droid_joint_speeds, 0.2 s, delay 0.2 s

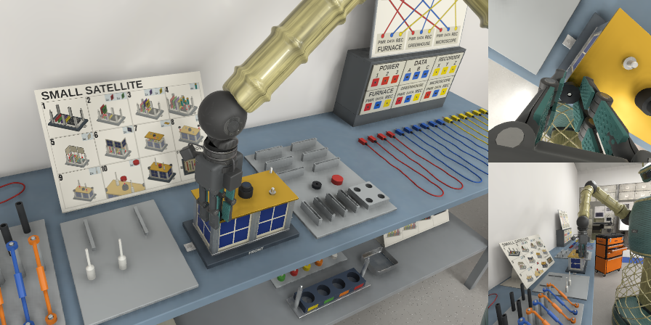R joints 126 6 40 102 -52 -46 73, 695 65 941, 0 0 -100, -17 -99 0, 23. Torso joints 657. Camera 333 580 1518, 42 -70 -57, -82 -56 9

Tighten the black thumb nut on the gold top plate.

[0.20, -0.27, -0.30, 0.00, 0.57, 0.23, 1.59, 1.00, -0.008]
